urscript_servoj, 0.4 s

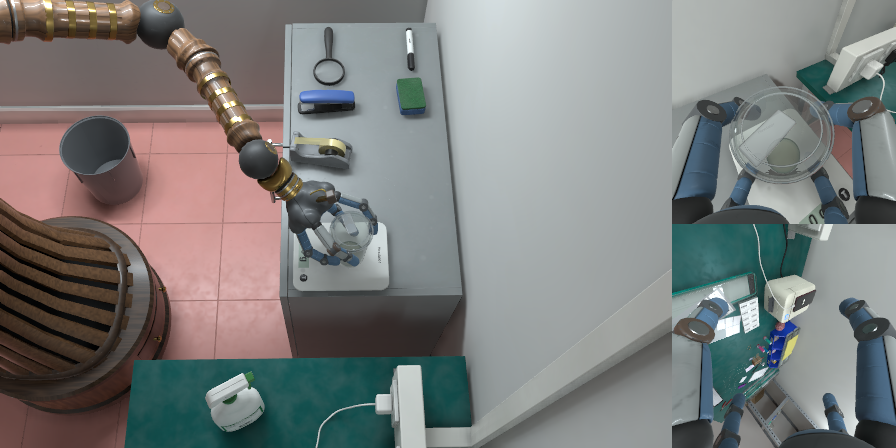R joints 98 75 -83 118 37 -66 68, 660 -715 272, 70 -43 -57, 34 -51 79, 195, tips 0 -110 179, 109 0 179, 0 109 179, -109 0 179. L joints 27 65 -89 88 -149 44 -1, 894 -81 95, 69 -44 -58, -3 -81 58, 101, tips 0 62 178, 57 0 178, 1 -59 179, -55 0 178. Torso joints 286. Camera 840 -670 1470, 1 42 -91, 100 -1 1
servoj([1.7111, 1.3064, -1.4489, 2.0543, 0.6471, -1.1587, 1.1902]) # right
rq_move(0) # right
set_thumb([0.000, -0.110, 0.179]) # right
set_index([0.109, 0.000, 0.179]) # right
set_middle([0.000, 0.109, 0.179]) # right
set_ring([-0.109, 0.000, 0.179]) # right
servoj([0.4675, 1.1413, -1.5540, 1.5379, -2.6051, 0.7721, -0.0134]) # left
rq_move(123) # left
set_thumb([0.000, 0.062, 0.178]) # left
set_index([0.057, 0.000, 0.178]) # left
set_middle([0.001, -0.059, 0.179]) # left
set_ring([-0.055, 0.000, 0.178]) # left
set_torso([0.286])

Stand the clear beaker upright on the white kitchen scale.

servoj([1.7096, 1.3062, -1.4491, 2.0526, 0.6468, -1.1584, 1.1899]) # right
servoj([0.4642, 1.1348, -1.5553, 1.5282, -2.6102, 0.7649, -0.0142]) # left
rq_move(142) # left
set_thumb([0.000, 0.058, 0.177]) # left
set_index([0.053, 0.001, 0.177]) # left
set_middle([-0.003, -0.050, 0.176]) # left
set_ring([-0.047, -0.004, 0.176]) # left
